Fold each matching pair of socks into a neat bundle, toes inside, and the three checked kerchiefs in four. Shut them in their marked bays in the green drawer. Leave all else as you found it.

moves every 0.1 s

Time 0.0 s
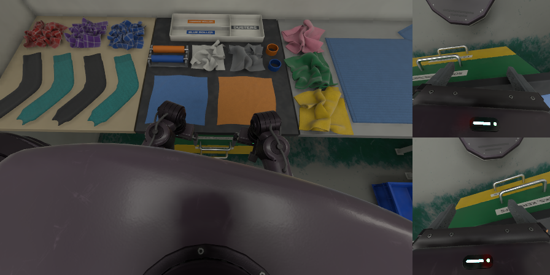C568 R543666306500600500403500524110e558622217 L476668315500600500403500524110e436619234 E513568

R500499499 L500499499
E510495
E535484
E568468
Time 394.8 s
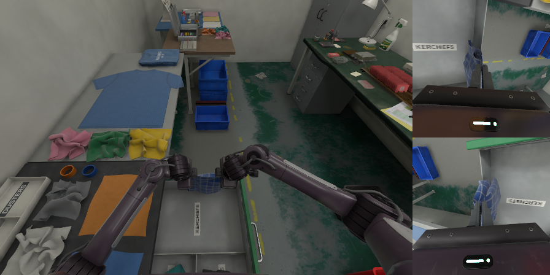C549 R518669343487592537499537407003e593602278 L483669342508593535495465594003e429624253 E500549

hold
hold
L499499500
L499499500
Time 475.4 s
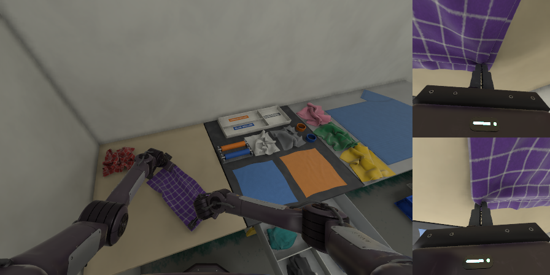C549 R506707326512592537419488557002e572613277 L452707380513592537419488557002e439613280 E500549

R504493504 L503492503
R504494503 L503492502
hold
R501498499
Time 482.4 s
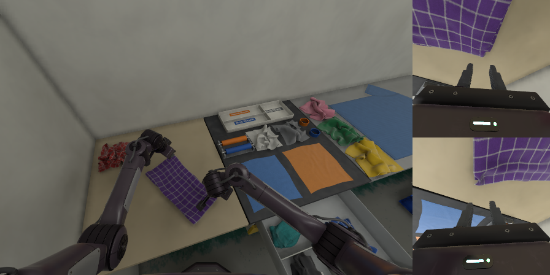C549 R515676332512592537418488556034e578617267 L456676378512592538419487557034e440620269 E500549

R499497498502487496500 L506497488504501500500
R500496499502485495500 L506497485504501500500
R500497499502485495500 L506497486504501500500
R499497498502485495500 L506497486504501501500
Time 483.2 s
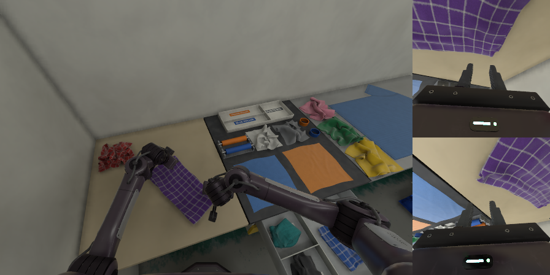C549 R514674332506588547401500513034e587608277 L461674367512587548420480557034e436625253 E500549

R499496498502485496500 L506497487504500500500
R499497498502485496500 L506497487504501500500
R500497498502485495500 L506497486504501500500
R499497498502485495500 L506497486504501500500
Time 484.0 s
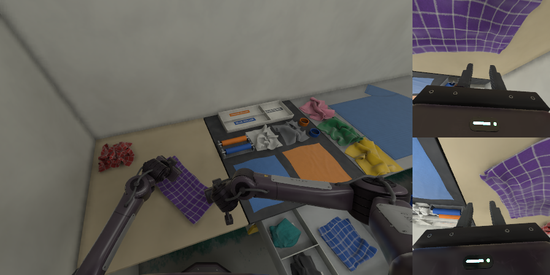C549 R513672331496585553407516468034e594594285 L466672356514580558422473556034e429626240 E500549

R498497498502485496500 L506497486504501500500
R499497498502485495500 L506497487504500500500
R498497497502485495500 L506498487504500501500
R498499498500485496500 L506500485501500502500
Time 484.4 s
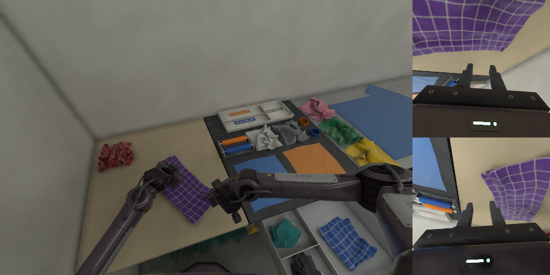C549 R512671330489584554418523448034e596587289 L468671350513577562422469555034e425625234 E500549

R499501500498485496500 L505502484497500502500
R499502500497486496500 L505502484496499503500
R499502500496486496500e498489507 L505502484496499503500
R499502499496485496500 L504502484495499503500
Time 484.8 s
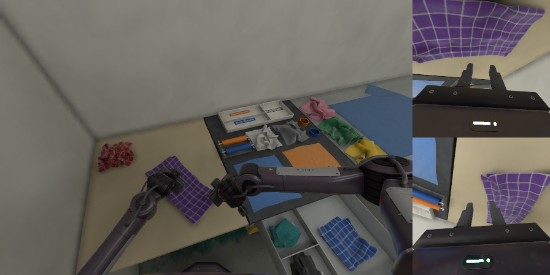C549 R511672331483587546433524430034e596583292 L471672344509581557423469556034e423625232 E500549

R498502500497485496500 L504503483495499503500
R499503499497486496500 L505503483496499504500
R499502499497486496500 L505502484496499504500
R499501499496485496500 L505501484496499503500
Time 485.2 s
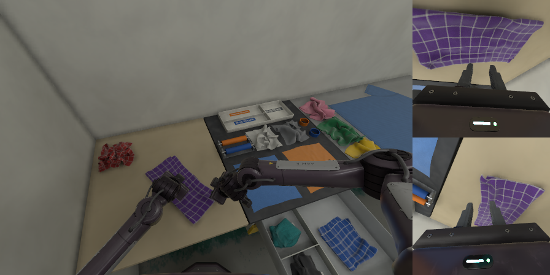C549 R511673331479590538452524416034e596580294 L473674337504585552424469557034e420624233 E500549

R499502499496485496500 L505502484496499503500
R499502499497485496500 L505502484495499503500
R499502499497485496500 L505502484495499503500
R499502500497486496500e492492508 L504502484496499503500
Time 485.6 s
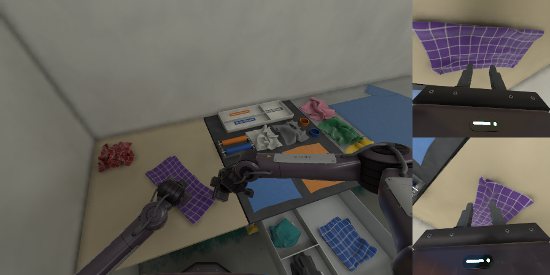C549 R511675331477593528474522406034e594577296 L475675330499589546424470558034e418623235 E500549

R499502499497486496500 L504502484496500503500
R499501499496486496500 L505502483496500503500
R500502499496485496500 L505502483496499504500
R500502500497485496500 L505502484495499504500
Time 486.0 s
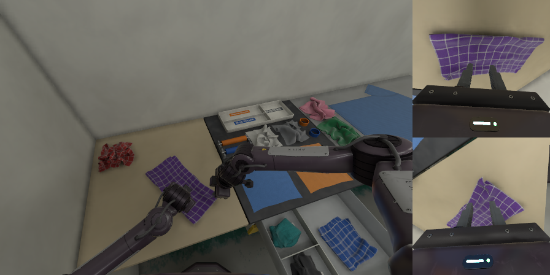C549 R510676331478596518497517402034e590574299 L477676323494591540425469559034e415622239 E500549

R501502499497486495500 L505502484495499503500
R500501499497486496500 L505502483496499503500
R500502499497485496500 L505503484496499503500
R499506498498485496500 L507506487494500501500
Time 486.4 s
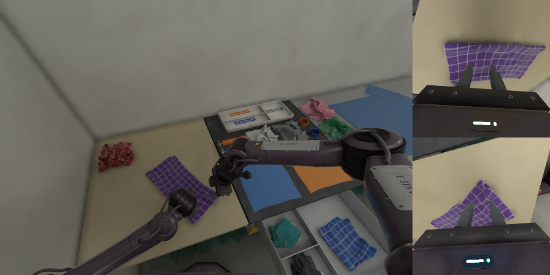C549 R510677331481598509520512403034e585573302 L479677316490594534426470560034e414621243 E500549

R499510498499485496500e483498507 L508510490493501498500
R499512498500485496500 L508513490493502497500
R499512499500485497500 L509513490493502498500
R499512498500485497500 L508512491493502498500
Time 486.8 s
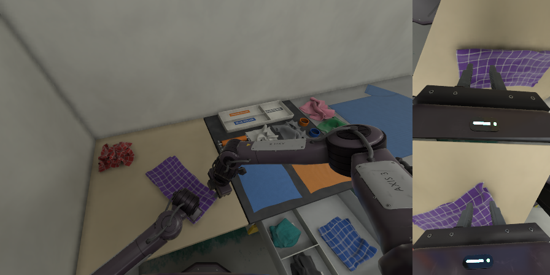C549 R510683331485599504543510410034e579573304 L483683313494597523427480565034e422624236 E500549

R499512498500485496500 L508512492493502497500
R499512498500484496500 L508513491493502497500
R499512498500484496500 L508512491493501498500
R499512498500485497500 L508511491493501498500
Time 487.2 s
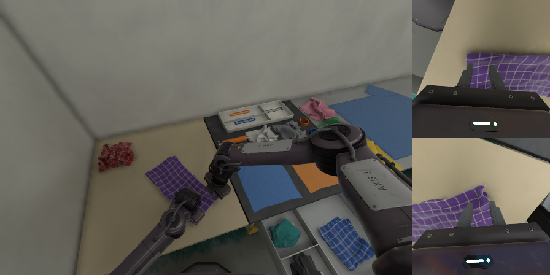C549 R509688330490600501563507423034e572574306 L486689309498599512428490568034e432627231 E500549

R499511499500486497500 L508511491494502498500
R500506499500492498500 L505507494496501499500
hold
hold
hold
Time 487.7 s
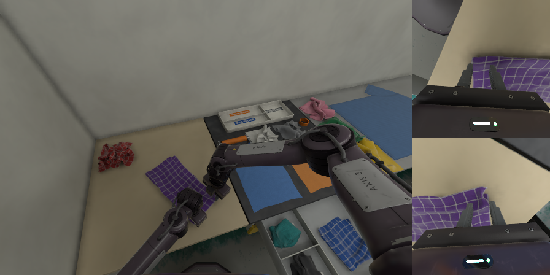C549 R509691330492600500571505430034e567575306 L488691307499600507428494570034e436627230 E500549

hold
hold
L500499500
L499500501
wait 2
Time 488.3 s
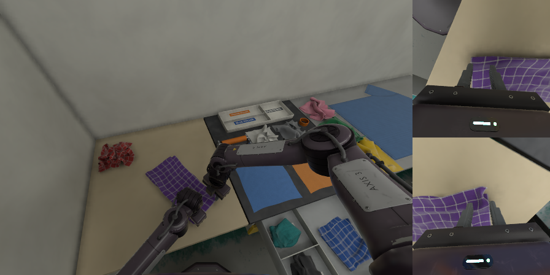C549 R509691330492600500571505430034e568575306 L487692308499600507428494570034e437627230 E500549

hold
R501504498500499500500 L502503497
R502508498 L503507495
R502510497 L503509494
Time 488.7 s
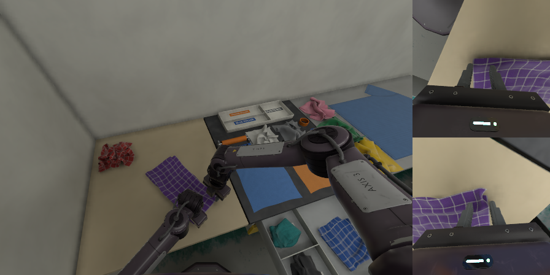C549 R510693330492600499571505430034e567576306 L488694307499600507428494570034e437627230 E500549

R501510497 L503509495
R500511498 L502511497
R500511499 L501511499
R501507499 L500507499
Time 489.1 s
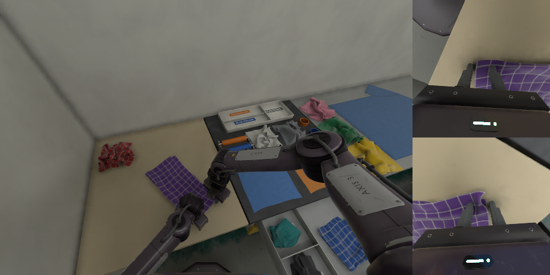C549 R510698329493600499571505430034e566579305 L489698306499600507428494570034e437627230 E500549

hold
hold
R500501499500500500497 L500502499500500500497
hold
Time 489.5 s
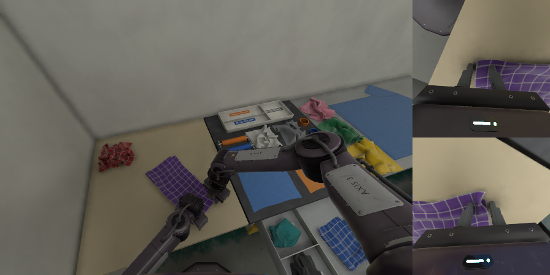C549 R510698330493600499571505430034e565579305 L489698306500600507428495570034e438627230 E500549

hold
hold
R499501500501500500497 L499502500501500500497
hold
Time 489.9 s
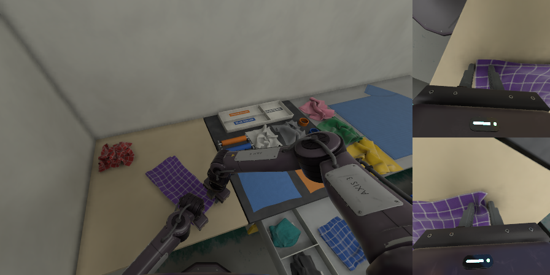C549 R510698330493600500572505430029e565579306 L489698306500600507429495570028e438627230 E500549

R499501500500500500497 L498502501501500500497
hold
R500501500500500501497 L498502501501500501497
hold
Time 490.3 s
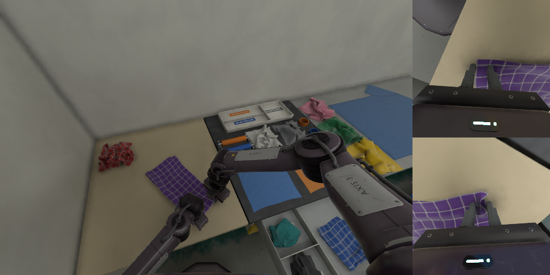C549 R510698330492600500571505430023e565579305 L489698306500600507429495570024e438627230 E500549

R500501499500500500497 L498502500501500500497
hold
R500501499500500500497 L498502500500500501497
hold
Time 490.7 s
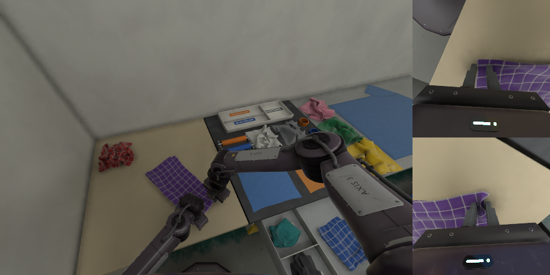C549 R510698330493600500571505430018e565579305 L489698306500600507429495570020e438627230 E500549

R500501499500500500497 L498502500500500500497
hold
R500501500500500500497 L499502500501500500497
L499502499
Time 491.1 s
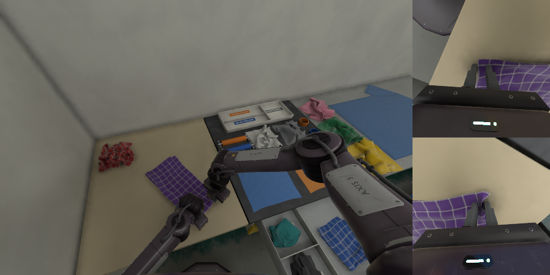C549 R510698330493600500572505430014e565579305 L489698306500600508429494570018e437627230 E500549

R500501500500500500497
hold
R500501500500500500497
hold
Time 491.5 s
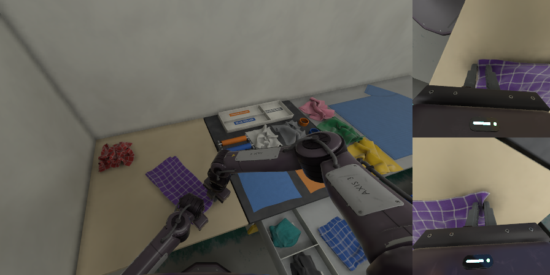C549 R510698330493600500572505430011e565579305 L489698306500600508429494570017e437627230 E500549

R499501500500500500497
hold
R500501499500500500497
L498502500500500500494
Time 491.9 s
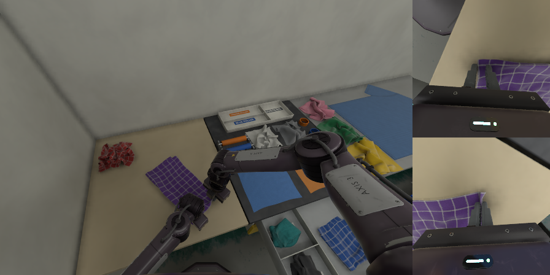C549 R510698330493600500572505430002e565579305 L489698306500600508429494570017e437627230 E500549

hold
L499502499
hold
hold
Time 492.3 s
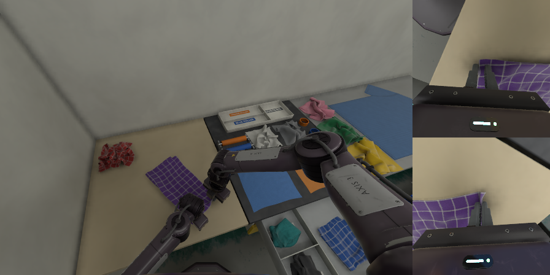C549 R510698330493600500572505430002e565579305 L489698306500600508429494570013e437627230 E500549

L498502500500500500496
hold
L499502499500500500497
hold
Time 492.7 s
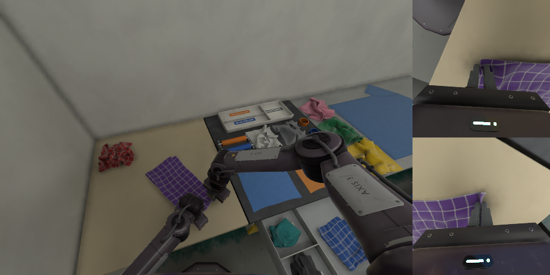C549 R510698330493600500572505430002e565579305 L489698306500600508429495570009e437627230 E500549

L498503499500500501497
hold
hold
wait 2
R500500499e497498501 L498502499
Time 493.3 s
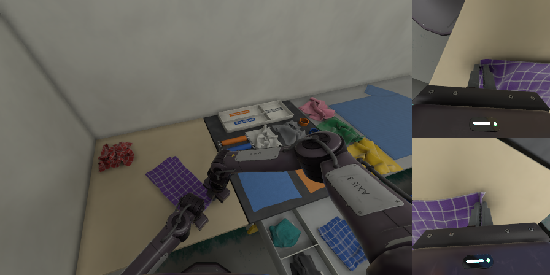C549 R510698330492600500572505430002e565579305 L489698306499600508429494570007e437627230 E500549

R500499499 L498501499
R500498500 L498500499500499500497
R500496499 L498499499
R499493499 L498495499500500500504
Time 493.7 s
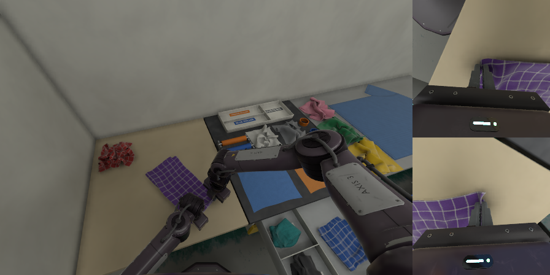C549 R510697329493600500572505430002e565578305 L489697306499600508428494569004e437627230 E500549

R499490500 L498492499500500500504
R499489500 L499491499500500500504
R499489500 L499490500500500500504
R499489500 L499489500
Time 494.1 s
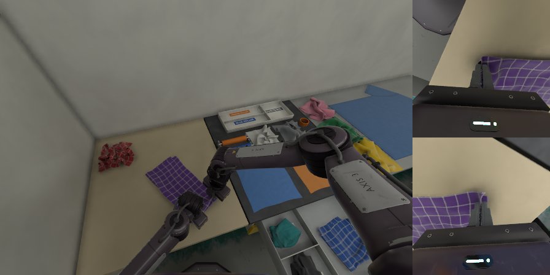C549 R509693330493600500572505430002e567576306 L489694306499600508428494569002e436627229 E500549

R499490500 L499490500
R500494500 L499494500
hold
R500499499
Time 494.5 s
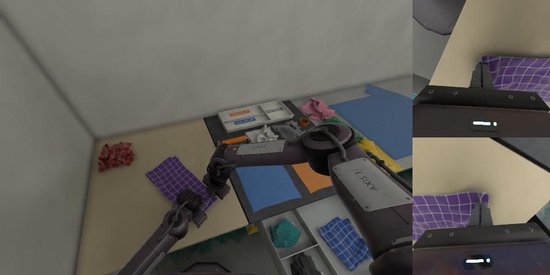C549 R509690330492600500572505430002e567574306 L488691307499600508428494570002e436627229 E500549

hold
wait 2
R499503500500500499500 L501502499
R498507501 L501504499
R497509501499500499500 L500506498
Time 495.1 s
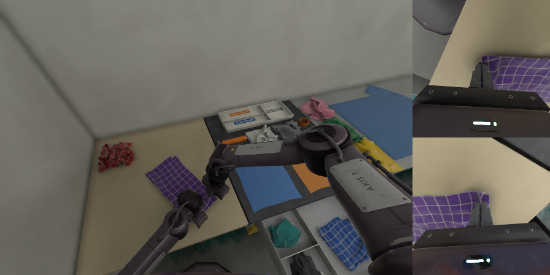C549 R509692330493600500572505430002e566575306 L488692307499600508428494570002e436627229 E500549

R498508502 L500506498
R497508501499500499500 L501506499
R498507501500500498500 L501505499
R498504500500500499500
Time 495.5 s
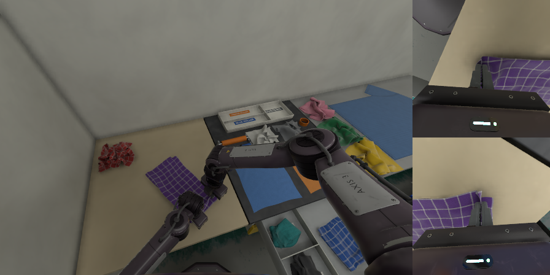C549 R508696331495600498572502430002e561578306 L489695306499600508428494570002e436627229 E500549

hold
hold
hold
R501499500500500500538
hold
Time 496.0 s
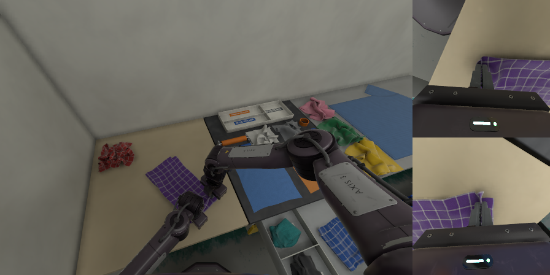C549 R508696332495600498572502430002e561578306 L489695306499600508428494570002e436627229 E500549

L500500499
hold
hold
hold
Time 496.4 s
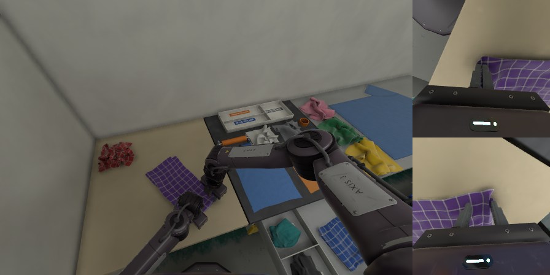C549 R508696332495600498572502430040e561578306 L489695306499600508428494570002e436627229 E500549

hold
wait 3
R502500497
R504500495
R505500494
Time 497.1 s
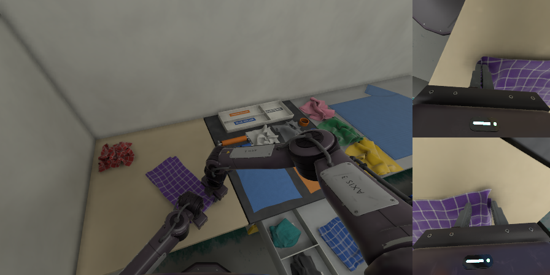C549 R509696331496600498572502430040e562578305 L489695306499600508428494570002e437627229 E500549

R505500495
R503503497
R501506498
R500505498
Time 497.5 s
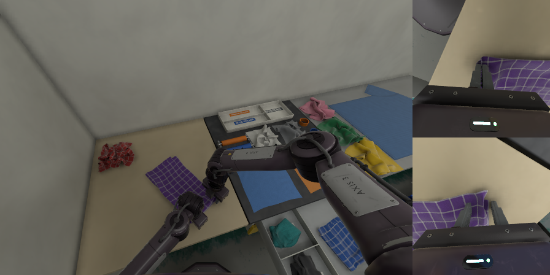C549 R509698330495600498572502430040e562579305 L489695306499600508428494570002e436627229 E500549

hold
hold
R500501499500500500497
hold
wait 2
